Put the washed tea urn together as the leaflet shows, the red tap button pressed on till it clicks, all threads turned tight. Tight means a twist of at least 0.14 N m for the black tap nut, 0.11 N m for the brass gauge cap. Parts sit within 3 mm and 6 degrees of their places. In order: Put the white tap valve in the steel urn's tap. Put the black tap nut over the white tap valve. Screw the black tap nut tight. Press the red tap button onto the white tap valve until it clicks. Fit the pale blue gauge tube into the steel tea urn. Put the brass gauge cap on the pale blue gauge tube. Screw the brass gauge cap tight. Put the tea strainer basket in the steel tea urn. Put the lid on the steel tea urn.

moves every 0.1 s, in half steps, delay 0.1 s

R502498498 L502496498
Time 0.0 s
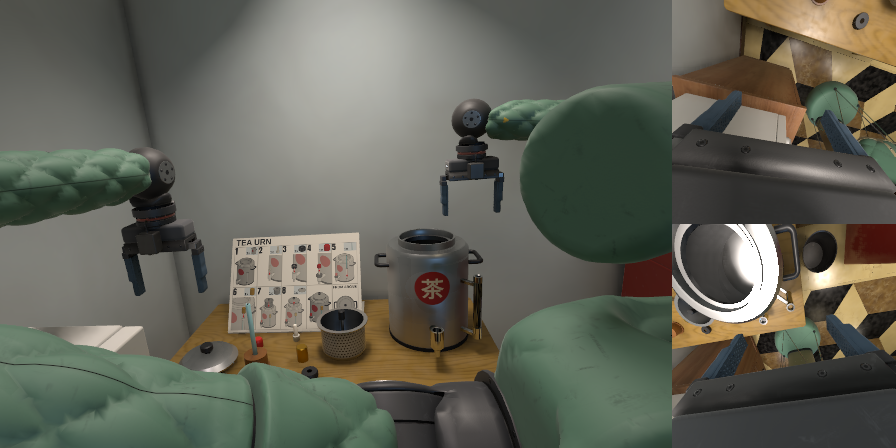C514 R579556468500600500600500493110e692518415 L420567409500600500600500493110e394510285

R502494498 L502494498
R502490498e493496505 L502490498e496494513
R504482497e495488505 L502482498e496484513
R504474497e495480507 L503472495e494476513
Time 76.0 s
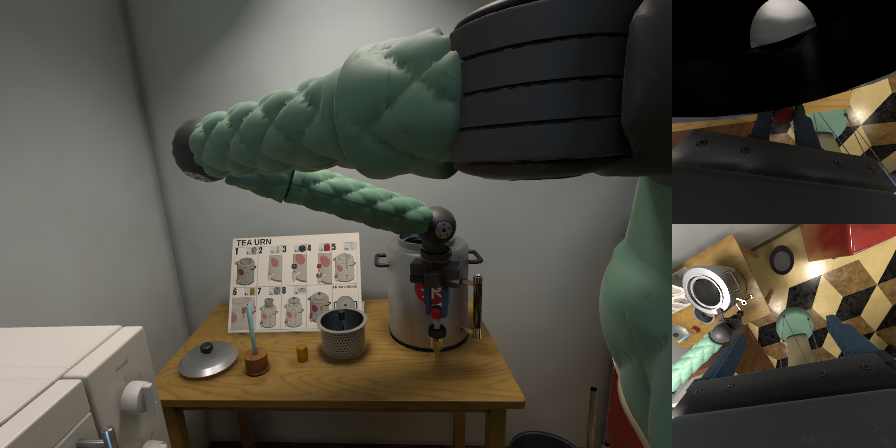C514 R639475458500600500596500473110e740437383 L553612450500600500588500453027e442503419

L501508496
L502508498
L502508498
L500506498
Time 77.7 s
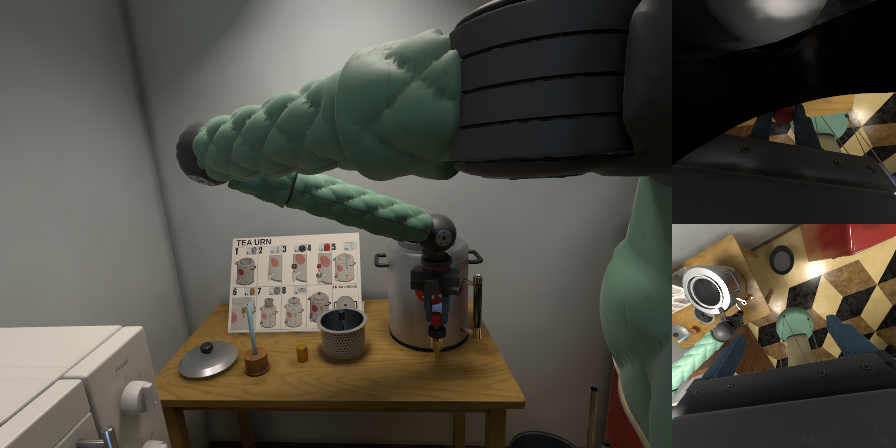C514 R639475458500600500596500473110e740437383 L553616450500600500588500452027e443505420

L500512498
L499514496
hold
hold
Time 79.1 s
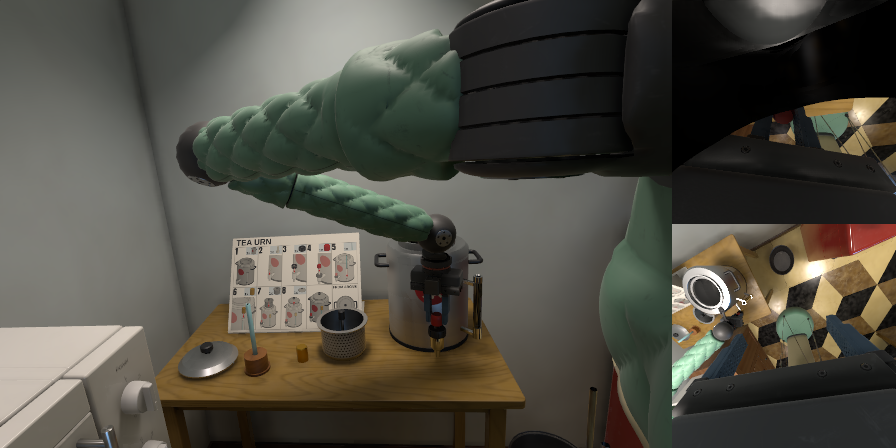C514 R639475458500600500596500473110e740437383 L553616450500600500588500452027e443505420

hold
hold
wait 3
L499482496
L499464496
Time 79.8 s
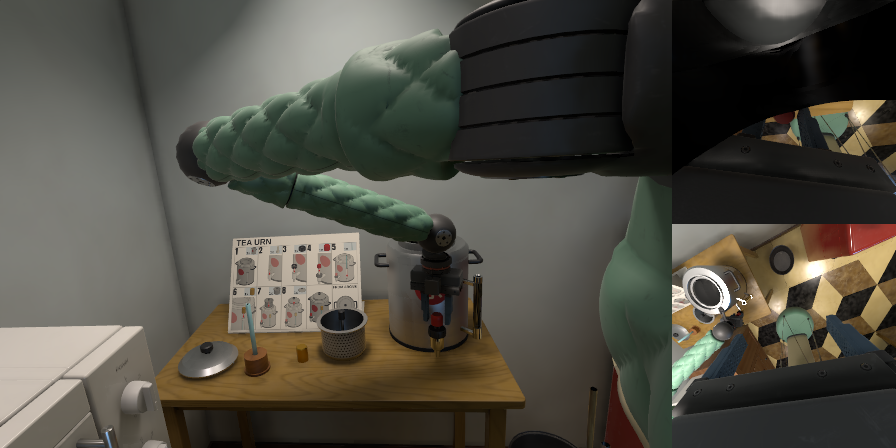C514 R639475458500600500596500473110e740437383 L553616450500600500588500452040e443505420

L494448499
L482436501
L452436503500498502500e464476461
L424444506e448474441
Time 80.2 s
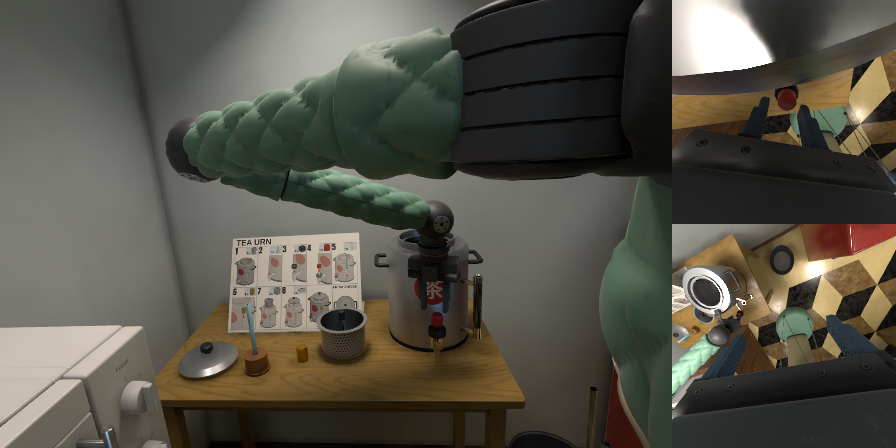C514 R639475458500600500596500473110e740437383 L550607451500600500588500453040e439502416

L406454507500498500500
L400464508500496500500
L394470510500496500500
L394476510
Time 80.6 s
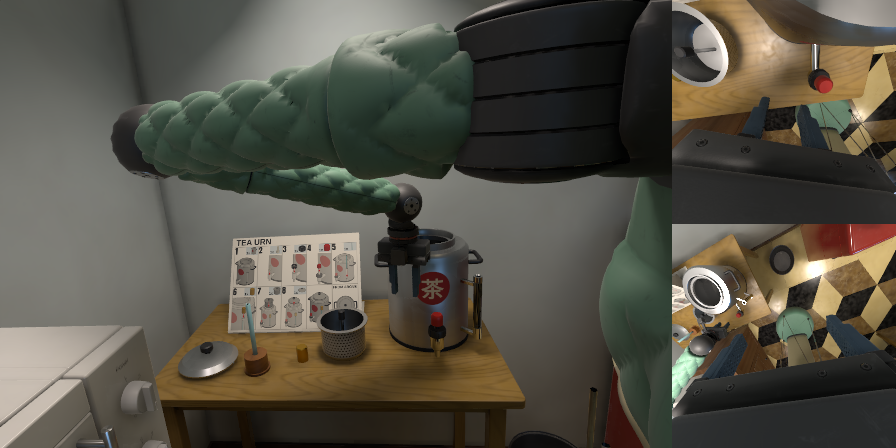C514 R639475458500600500596500473110e740437383 L532597452500600500589500454040e426498398

L394480510500496502500
L396484510
L392486511500496500500
L392488511
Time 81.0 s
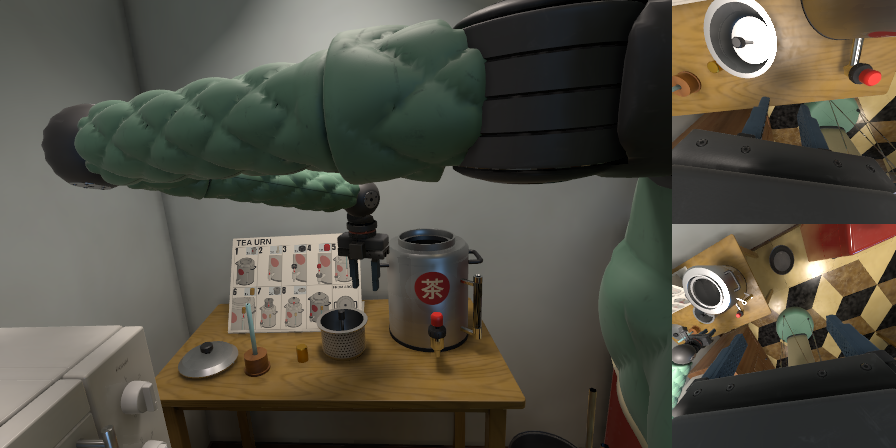C514 R639475458500600500596500473110e740437382 L509593455500600500590500456040e416499379

L392490509500496502500
L394492508
L392494511
L392496511500498500500e489508455
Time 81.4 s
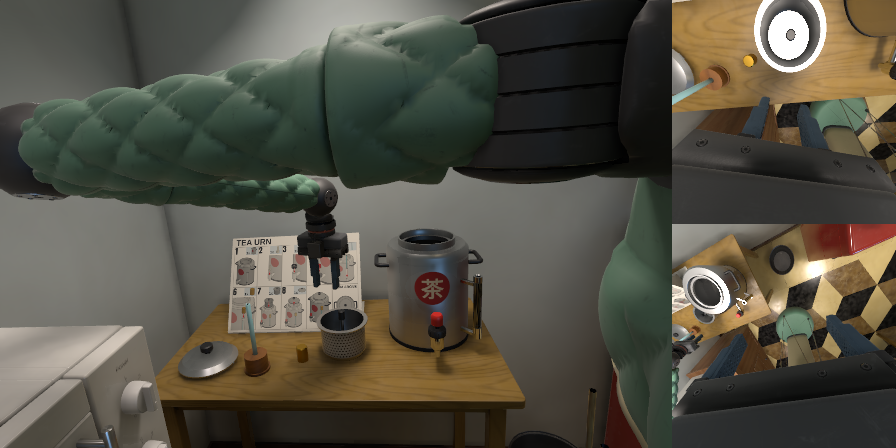C514 R639475458500600500596500473110e740437383 L486591457500600500591500459040e410499363

L394498510500496500500e492508461
L394500510e493508469
L392502511502496502500e497504478
L394510508
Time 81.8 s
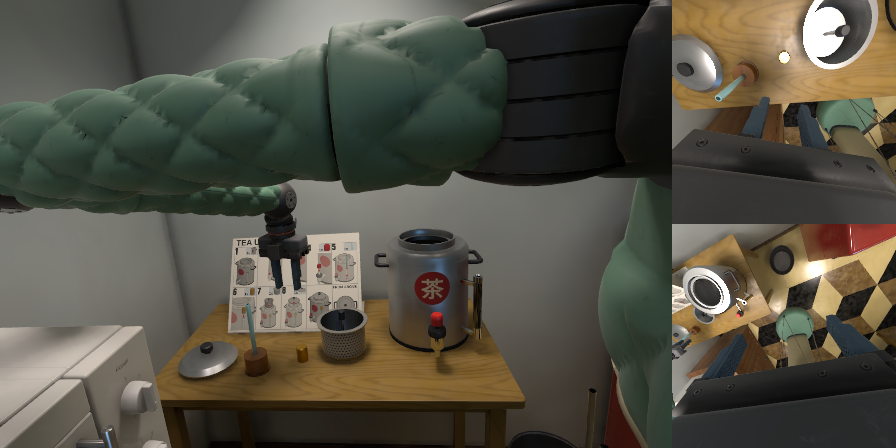C514 R639475458500600500596500473110e740437383 L462592460501600500592499460040e407500351

L404514509500498502500
L420518506
L448518502
L472516500
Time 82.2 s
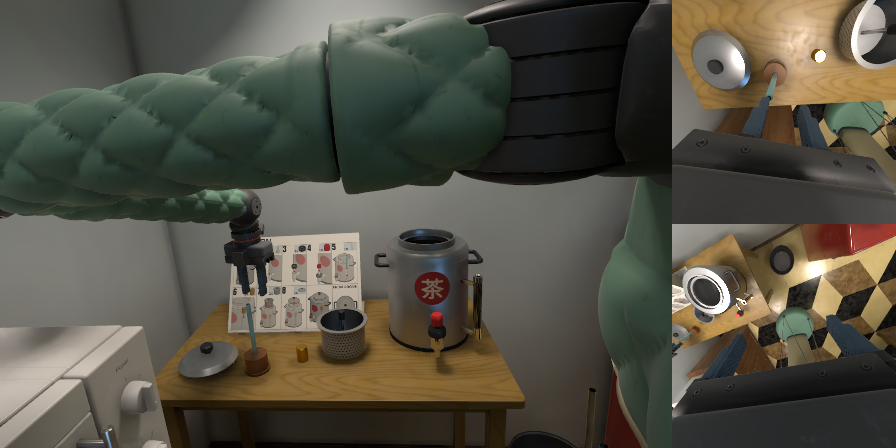C514 R639475458500600500596500473110e741437382 L442595462500600500592500462040e406501347

L492508499
hold
L501496496500498500500
hold
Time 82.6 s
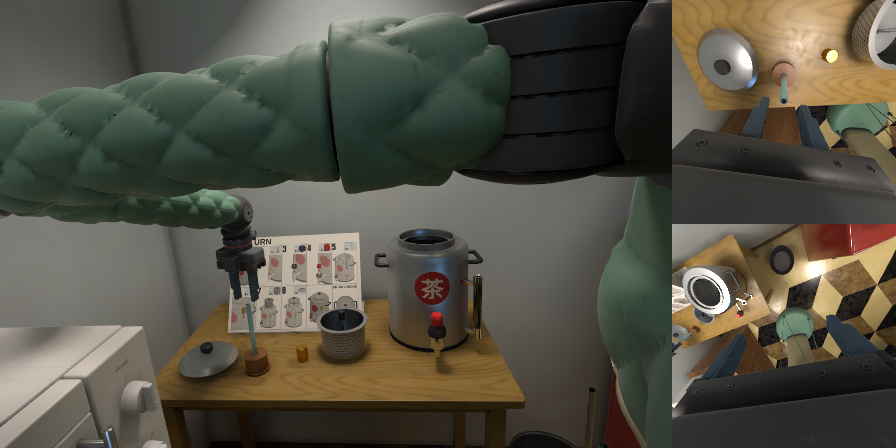C514 R639475458500600500596500473110e741437382 L438598463500600500592500462040e406500347

L502498498
L502506498
L502516500
L502528500
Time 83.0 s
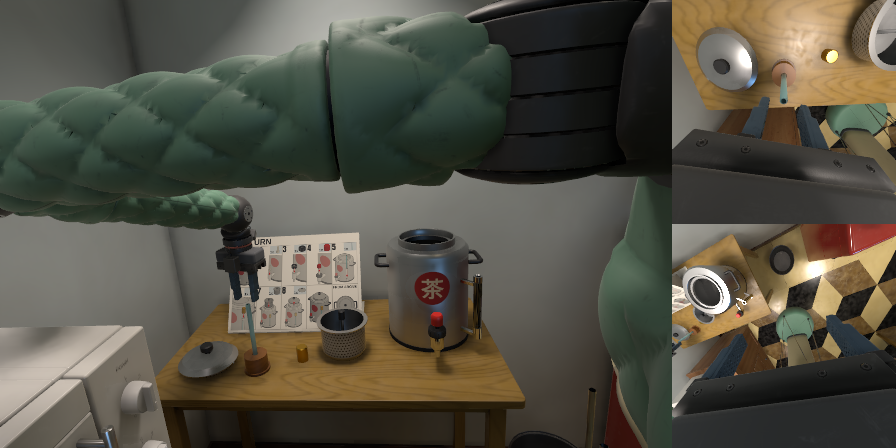C514 R639475458500600500596500473110e740437383 L438599463500600500593500462040e406500347

L502534502
L502528502
L502516500
L501506496
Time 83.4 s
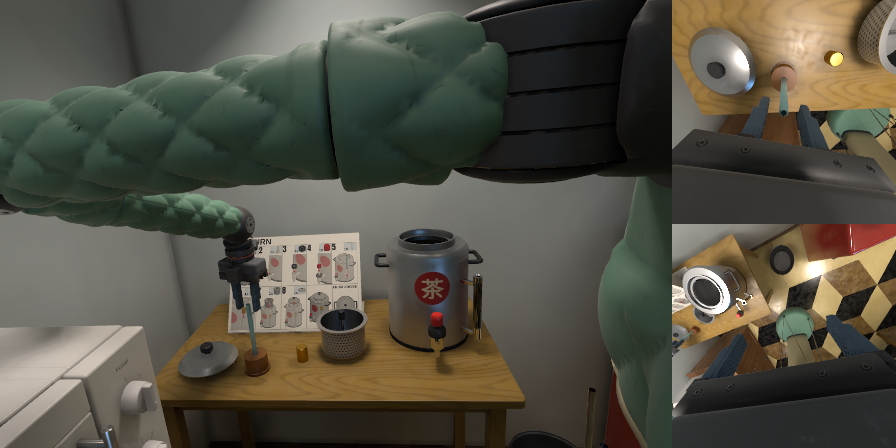C514 R639475458500600500596500473110e740437383 L438606463500600500593500462040e407500351

hold
hold
hold
hold
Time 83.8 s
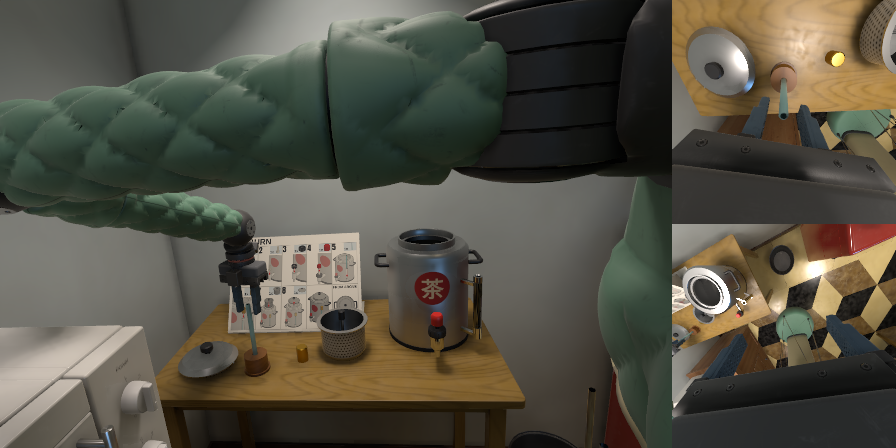C514 R639475458500600500596500473110e741437382 L438607463500600500593500462040e407500351

hold
L502496498500500500469
hold
hold
hold
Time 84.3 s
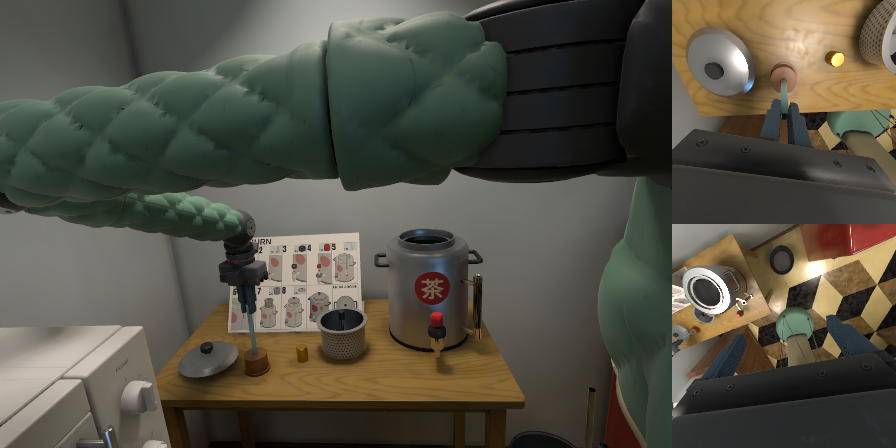C514 R639475458500600500596500473110e741437382 L438607463500600500593500462011e407500351

hold
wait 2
L500482498
L502464498e500504498
L502444498e499506492
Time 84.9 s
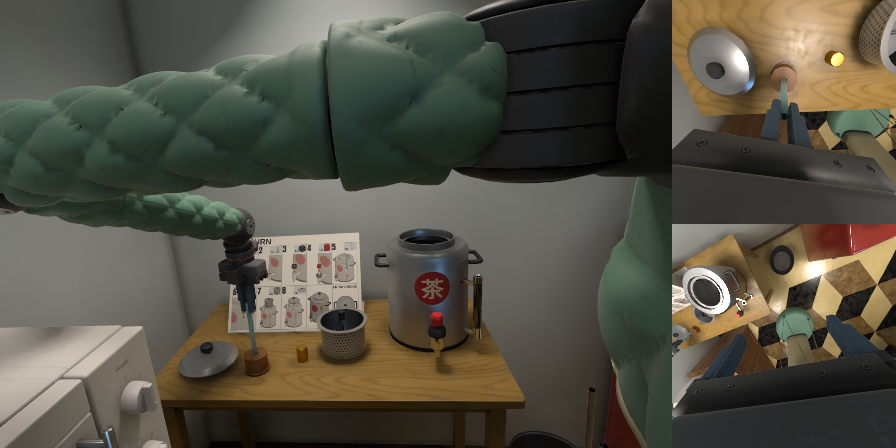C514 R639475458500600500596500473110e741437382 L438605463500600500593500462011e407500351

L503430495e498506490
L513420494
L525418490
L548420484500498500500
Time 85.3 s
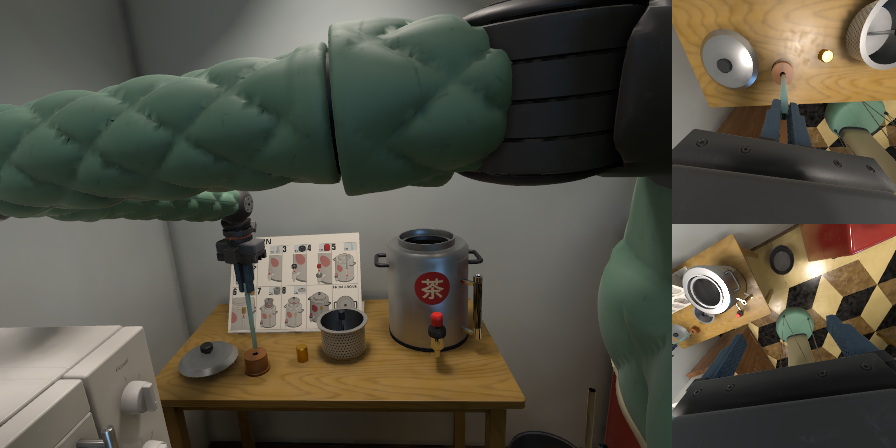C514 R639475458500600500596500473110e741437382 L440591463500600500593500463011e406501345

L570426479500496500500
L587432474500496500500
L593440473500496500500e503500520
L597448475500496500500e505502530
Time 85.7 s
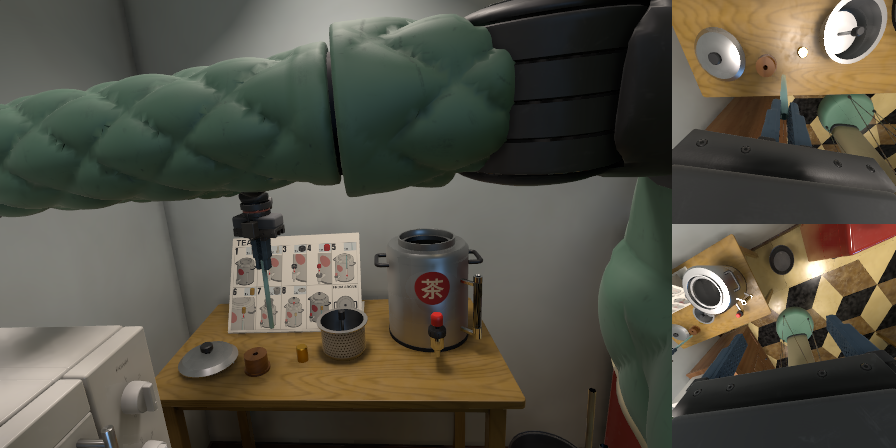C514 R639475458500600500596500473110e741437382 L455576459500600500594500465011e406501343

L596454477500494500500e506498538
L602456480500494498500e507494547
L602460482500496498500e511492557
L602464482500496500500
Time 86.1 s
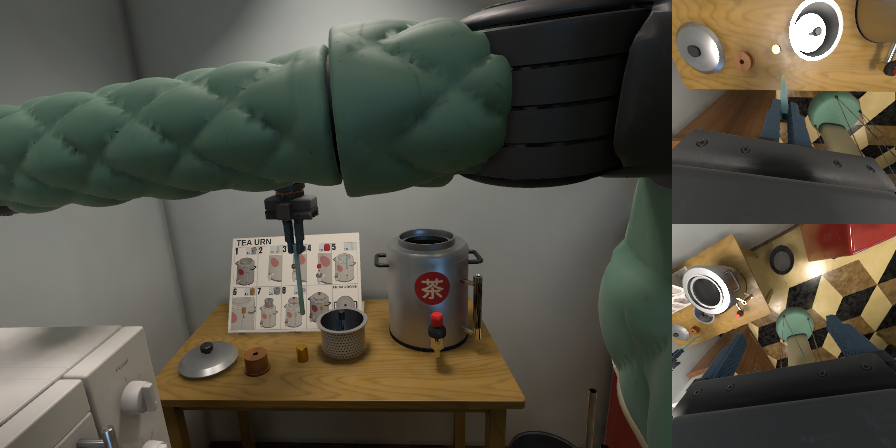C514 R639475458500600500596500473110e740437383 L476567455500600500595500468011e406501347

L603464484500494500500
L605466488
L606470492500496498500
L608470493500496498500
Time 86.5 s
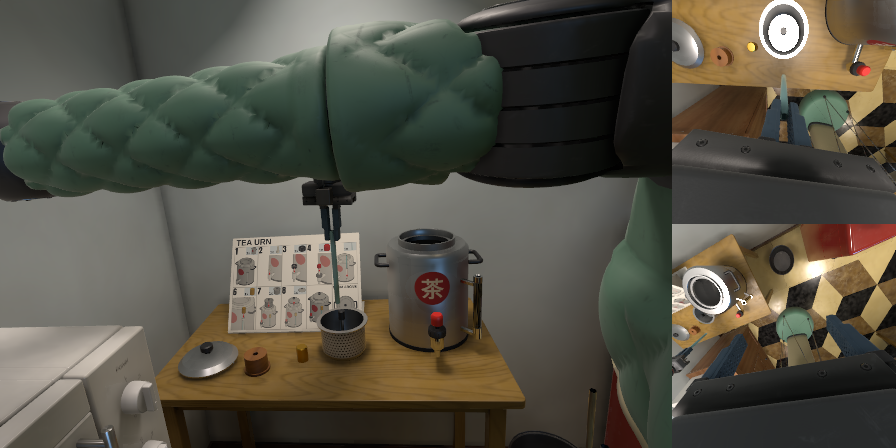C514 R639475458500600500596500473110e740437383 L498560452499600501596501471011e409498359

L608472493500494500500
L605472498500494500500
L609474499e549474606
L608476503500496498500e555472607
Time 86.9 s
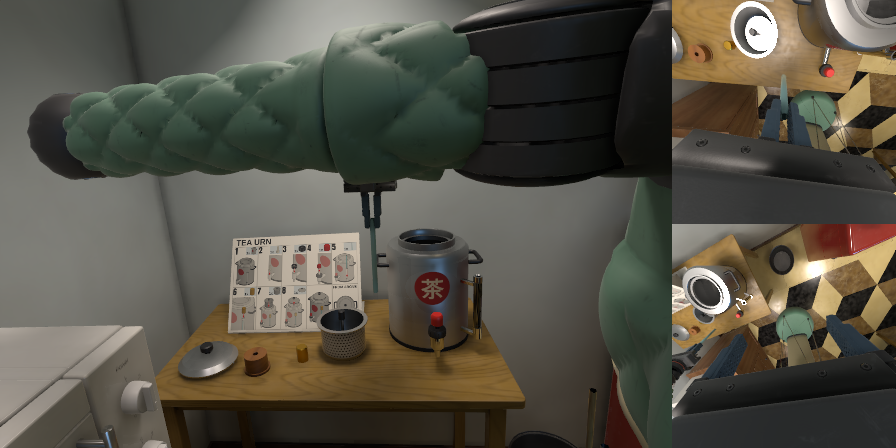C514 R639475458500600500596500473110e740437383 L520555452499600500597501476011e415495378

L608476505500494500500e559472608
L606480508500494500500e570474609
L607482512500496500500e571472604
L609482513500496498500
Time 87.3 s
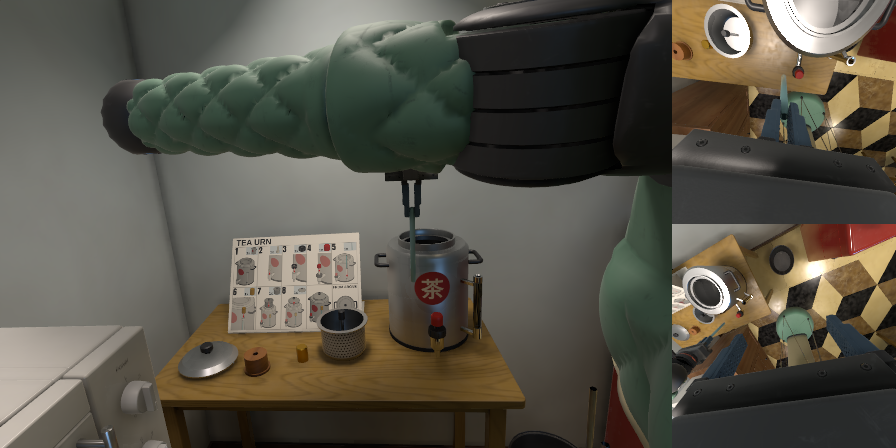C514 R639475458500600500596500473110e740437383 L543551454499600500598501479011e427489400

L606484516500496498500
L606490518500494500500
L604492520e591482589
L596498519502498500500e587486578
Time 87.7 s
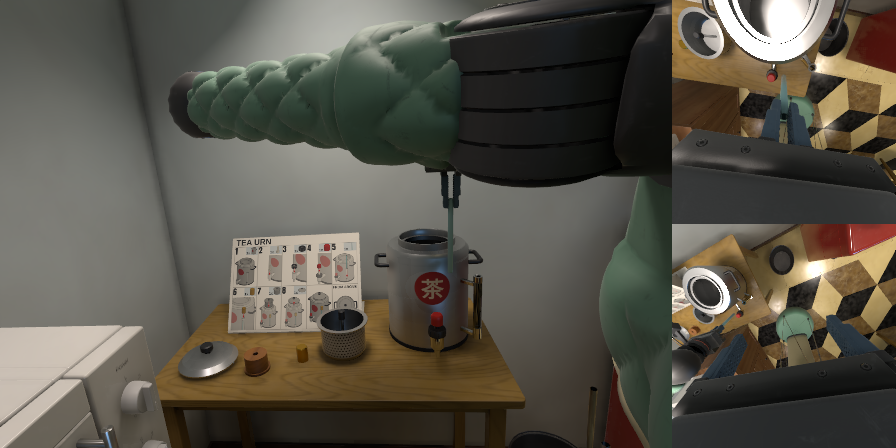C514 R639475458500600500596500473110e740437383 L566549459499600500599501483011e444484420

L579502516502498498500e576494561
L554508512
L527510504
L510508500
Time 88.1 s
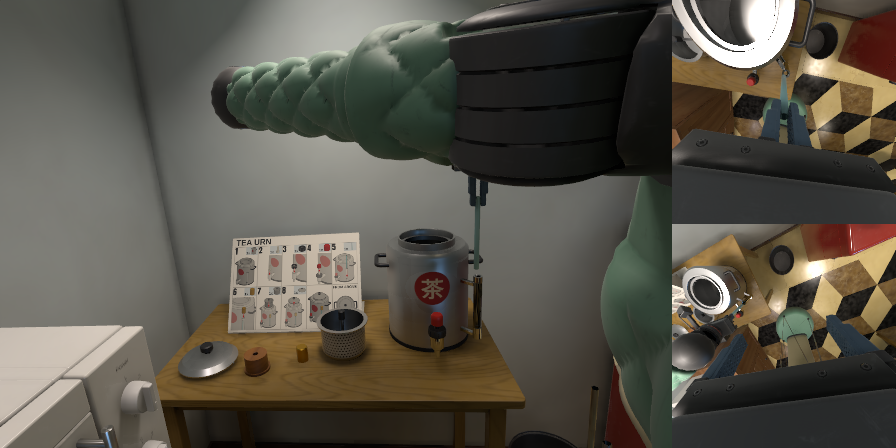C514 R640475458500600500596500473110e740436383 L581550463500600500599500484011e458481432

hold
hold
hold
hold
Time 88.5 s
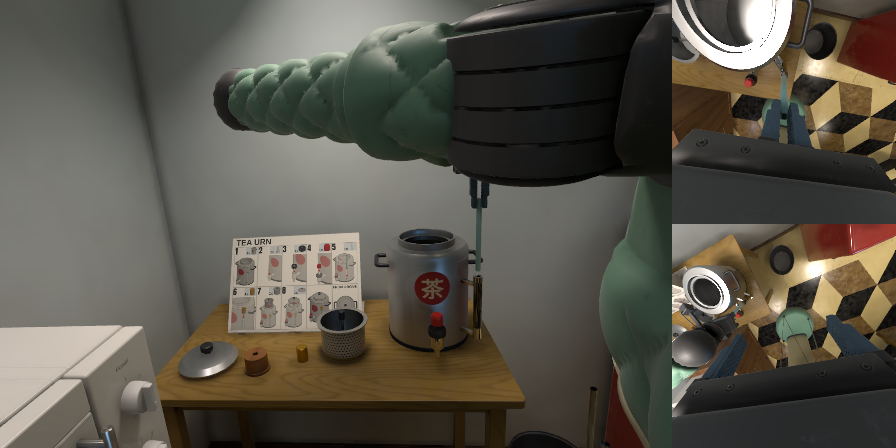C514 R639475458500600500596500473110e740436383 L581551463500600500599500484011e459482433

hold
hold
L501496496
hold
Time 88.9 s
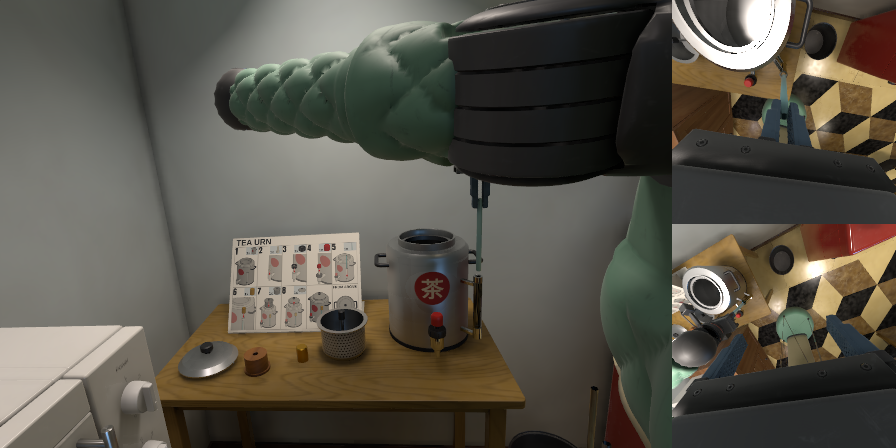C514 R640475458500600500596500473110e740437383 L582551463500600500599500484011e459482433

hold
hold
hold
L504498497
L502502498
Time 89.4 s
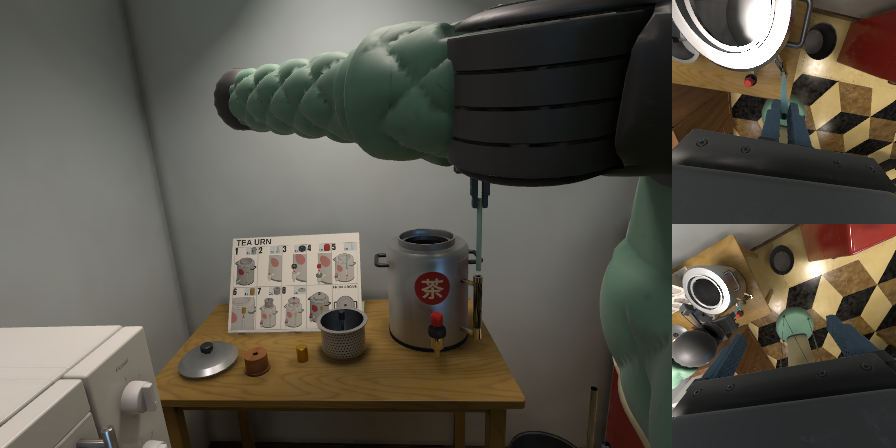C514 R639475458500600500596500473110e740436383 L582551463500600500599500484011e459482433

L502506498
L502508498
L502508498
L502506498
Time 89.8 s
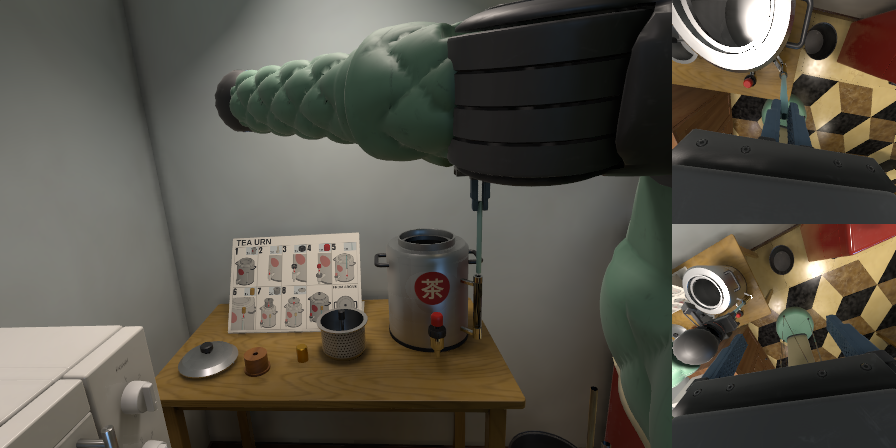C514 R639475458500600500596500473110e740436383 L582553463500600500599500484011e460483434

L502506498
L502508498
L501508496
L501508496
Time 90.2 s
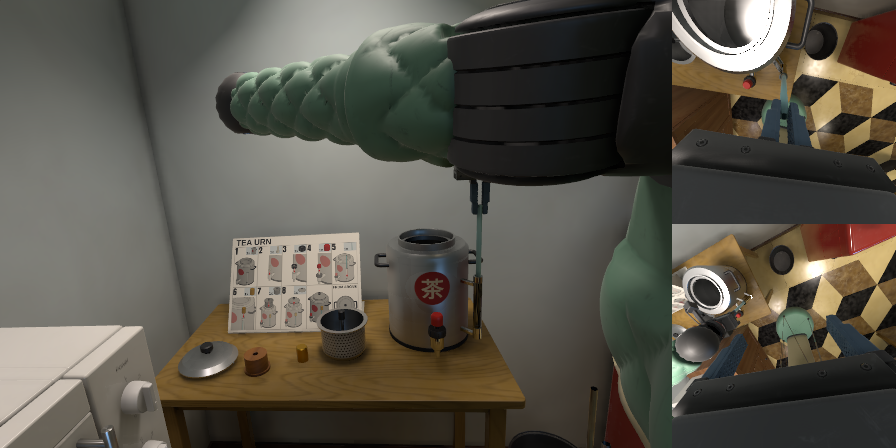C514 R639475458500600500596500473110e740436383 L582555463500600500599500484011e460484434

hold
L502500498
hold
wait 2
L501514496
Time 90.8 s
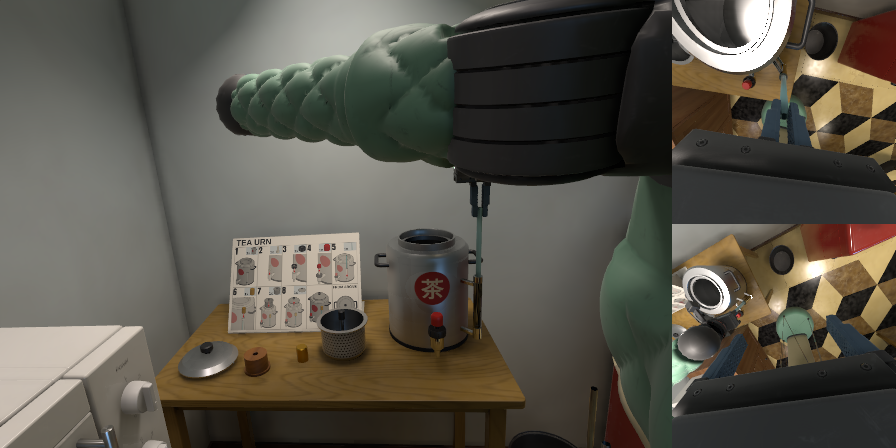C514 R639475458500600500596500473110e740436383 L582557463500600500599500484011e460485434

L502534498
L502558498e514524512
L500574498e518532513
L500584498e518540513
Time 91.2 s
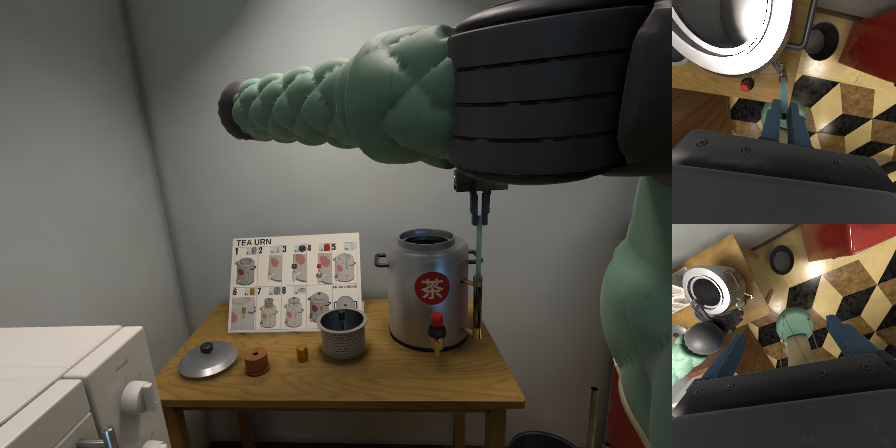C514 R639475458500600500596500473110e740437383 L582564463500600500599500484011e460487435

L500586498e519542515
L502580498e521538515
L502572498
L501560496
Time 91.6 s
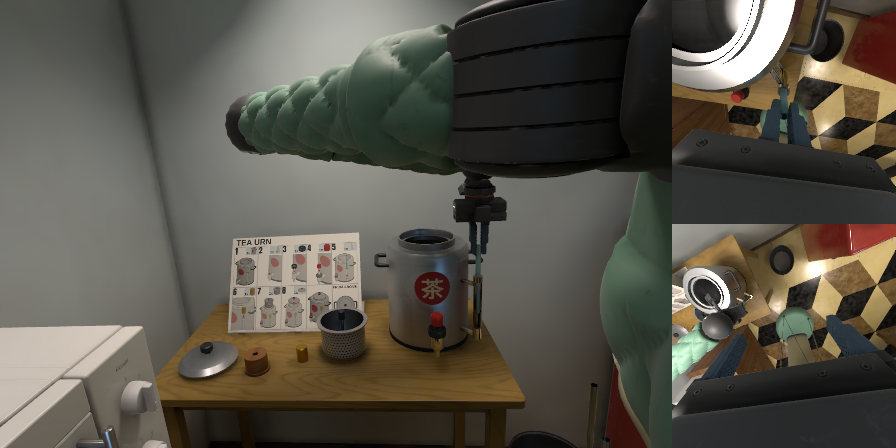C514 R639475458500600500596500473110e740436383 L582582463500600500599500484011e462494437

L502532498
L501522496
L501516496
L502506498
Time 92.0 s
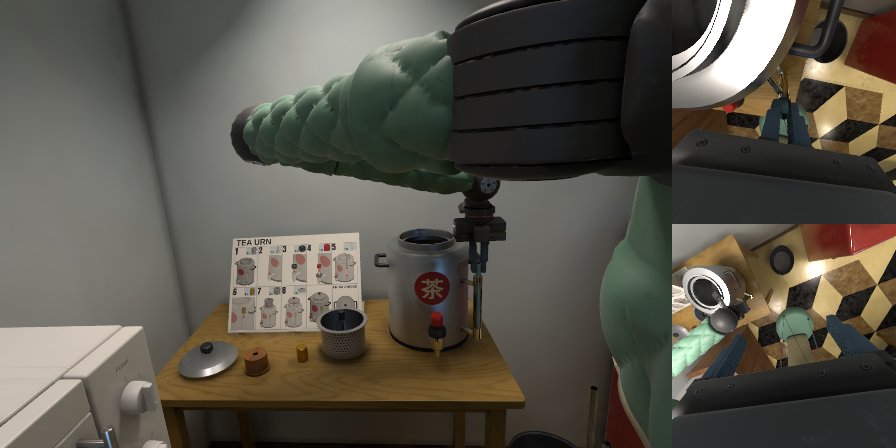C514 R639475458500600500596500473110e740436383 L582592463500600500599500484011e464499437

hold
hold
L502496498500500502525
hold
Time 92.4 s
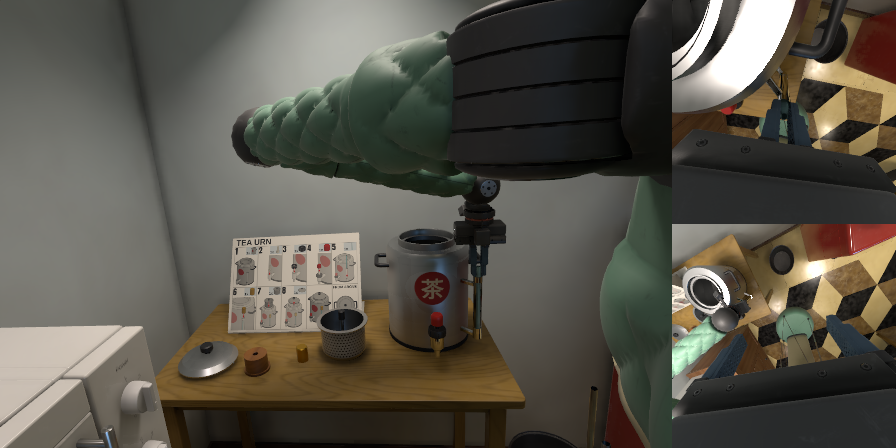C514 R639475458500600500596500473110e740436383 L582594463500600500599500484011e464500437

L502498498500500500500
hold
hold
L499496496
hold
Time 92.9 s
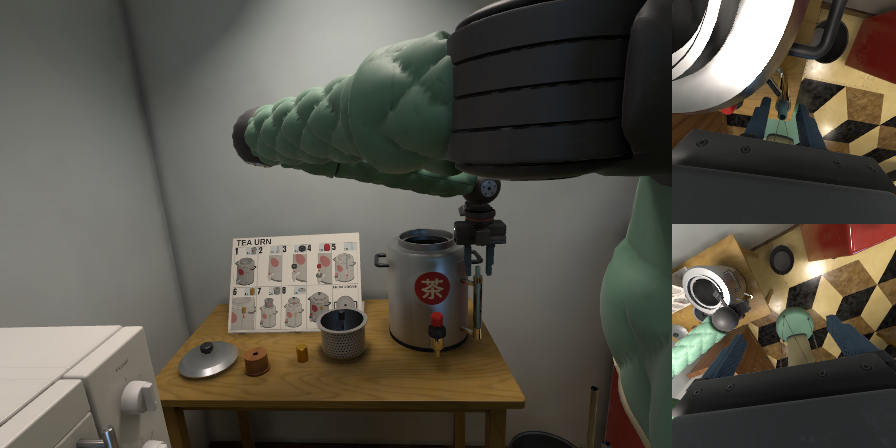C514 R639475458500600500596500473110e740436383 L582594463500600500599500484036e464500438

hold
hold
L502482498500500500516
L502462498
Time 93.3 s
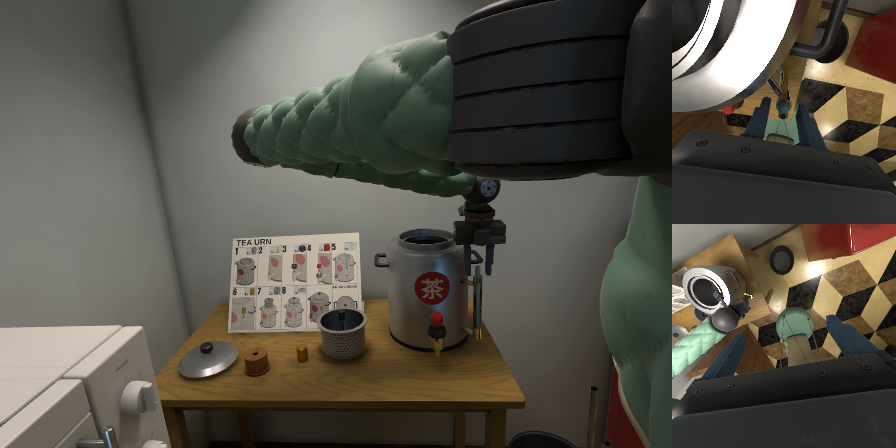C514 R639475458500600500596500473110e740436383 L581593463500600500599500484036e464500437

L497434496500496500500e496472499
L491416493500492500500e489466492
L472416486500482500500e470470478
L453426481500472500500e456478466
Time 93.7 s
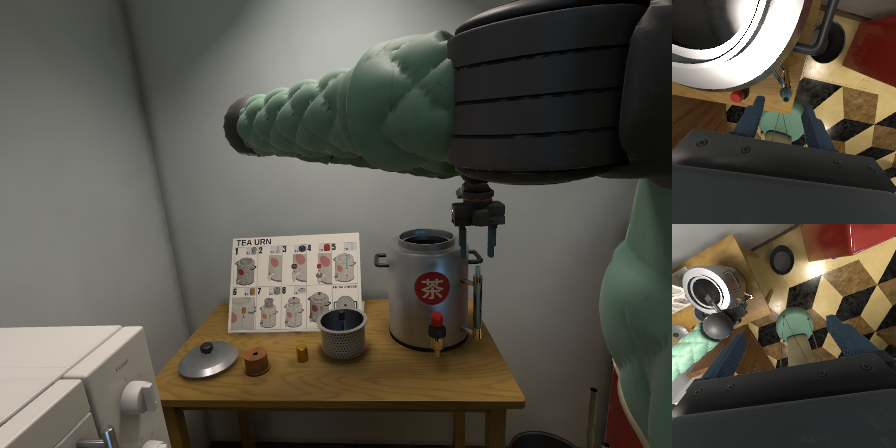C514 R639475458500600500596500473110e740437382 L580580463500600500599500488052e461495436

L434446480500466500500e442486454
L424468479500464502500
L418488478500462502500
L416496481500460500500
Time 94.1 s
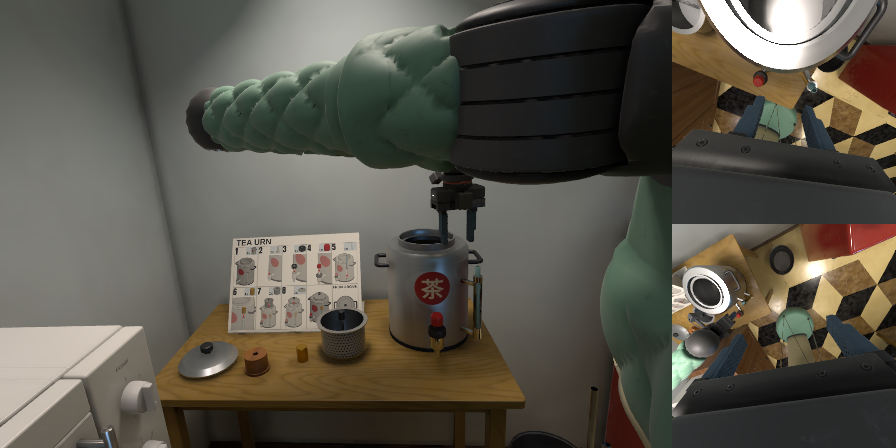C514 R639475458500600500596500473110e740436383 L565570459500600501599500513052e448491425

L416506483498460500500
L415512485498462500500
L417518487500462500500e450510437
L418520491500462502500e456508440
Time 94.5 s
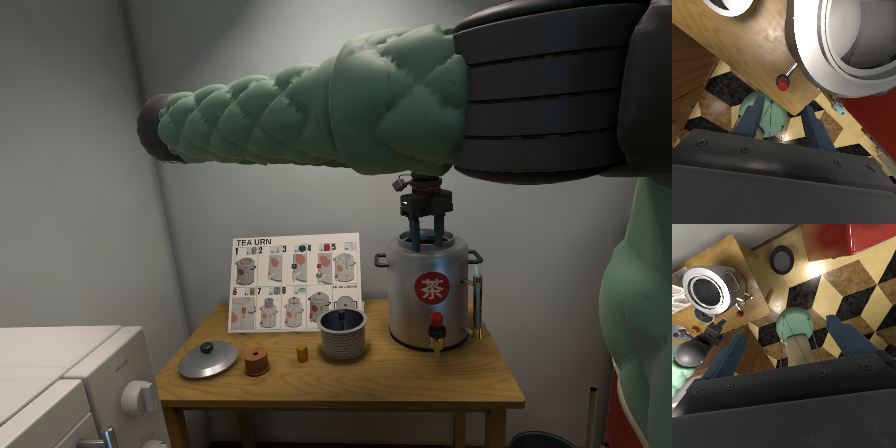C514 R639475458500600500596500473110e740437382 L547572456500600500591500541052e434494409

L420524494500462502500e461510445
L420530496500460500500e463514443
L421532500502460500500
L421534500500462502500
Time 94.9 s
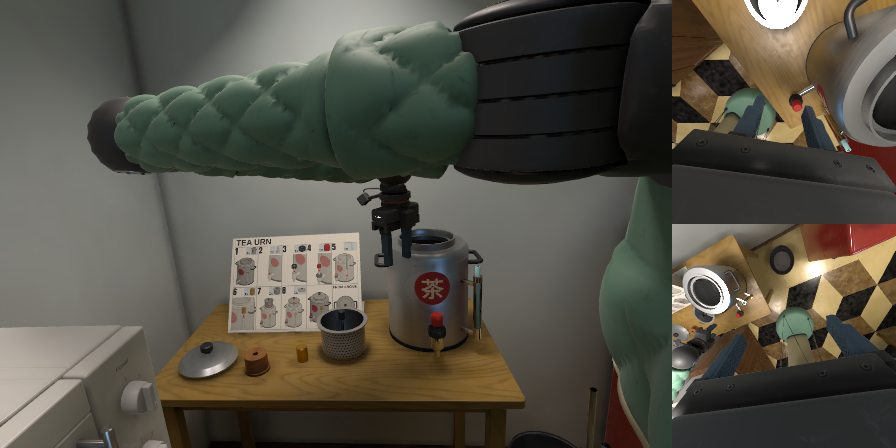C514 R639475458500600500596500473110e740437383 L529579455501600500575500566052e423496394

L421536502500462502500
L426538505500462500500
L426542507500462500500
L429542509500462500500
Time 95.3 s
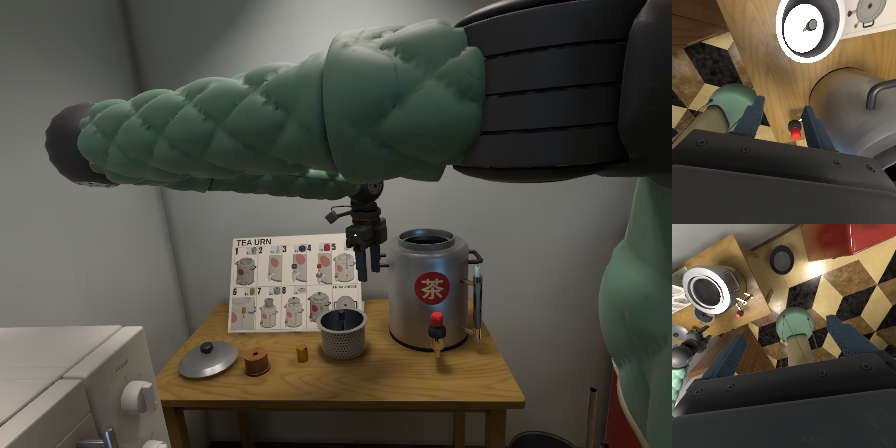C514 R639475458500600500596500473110e740437383 L512587456500600500554500584052e417498382

L429542511500462500500
L429544513502462502500
L431546515502462502500
L434548516500460500500
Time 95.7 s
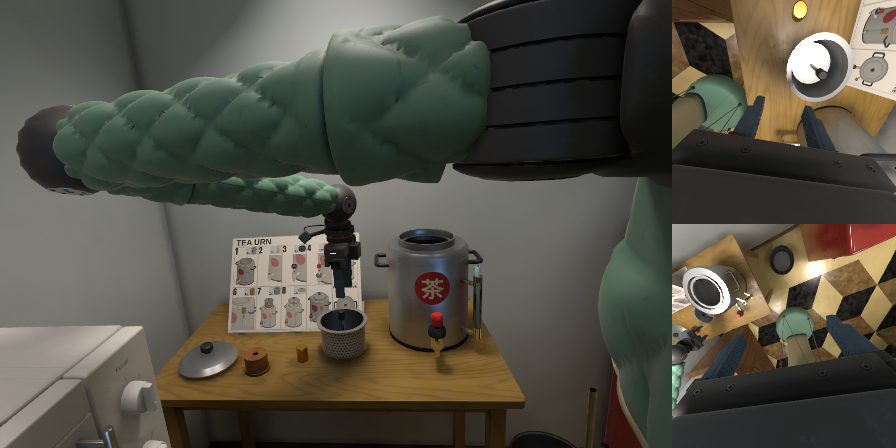C514 R639475458500600500596500473110e740437383 L497597459500600500528500596052e414499374

L434552516500460500500
L436552518502462500500
L438556520502462502500
L444556519500462502500
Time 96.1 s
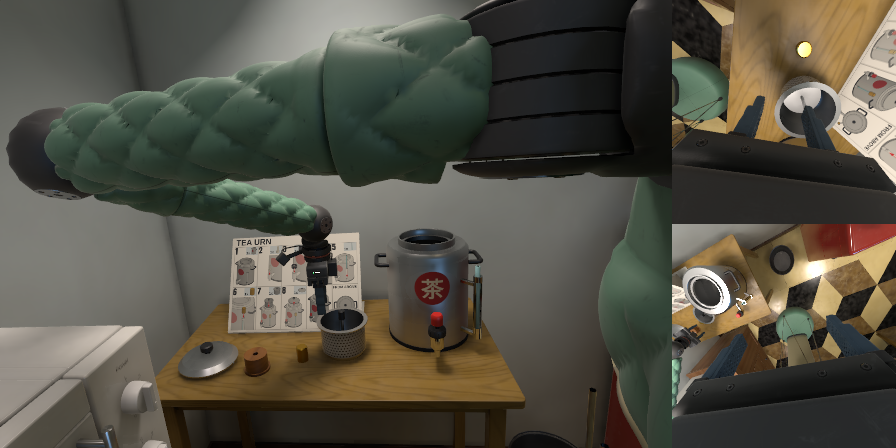C514 R639475458500600500596500473110e740437383 L483609463501600500500500600052e413500372

L446562519500462500500
L450566518500464500500
L458570517500470500500e517510546
L468568513502478502500e522512549
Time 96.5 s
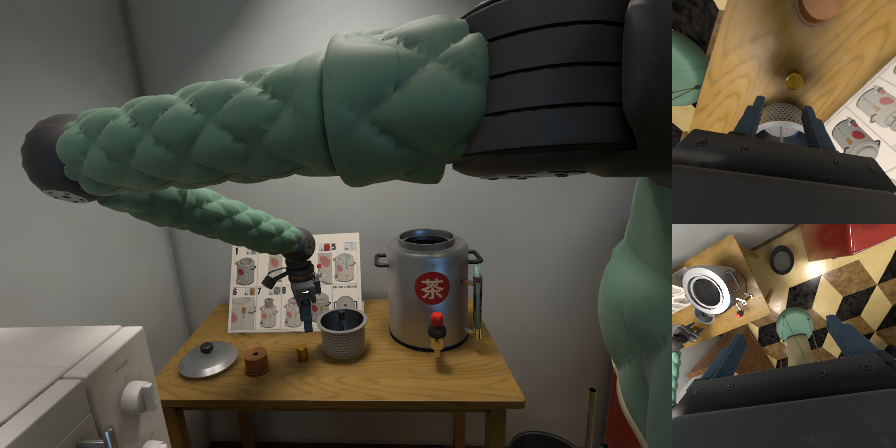C514 R639475458500600500596500473110e740437382 L471624467500600499472501596052e414502375

L481550509502488502500e519510542
L492534499
L499512496500498500500
L501500496
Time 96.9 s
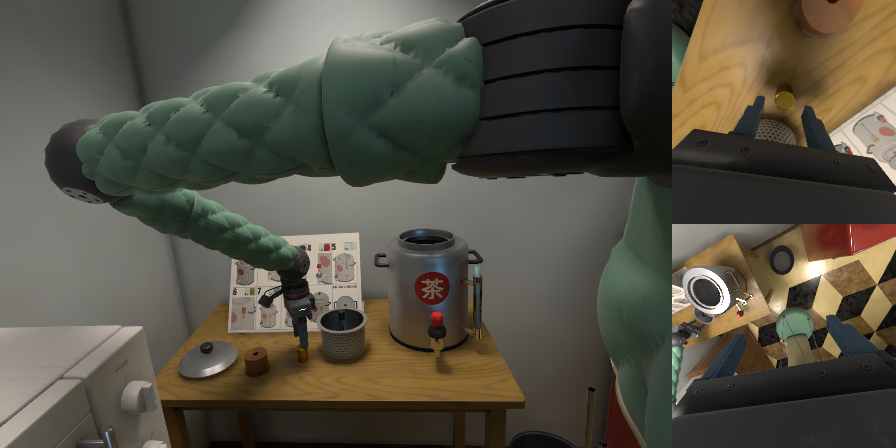C514 R639475458500600500596500473110e740437382 L468635469500600500465500594052e416503380

hold
hold
L502508500
L500522500
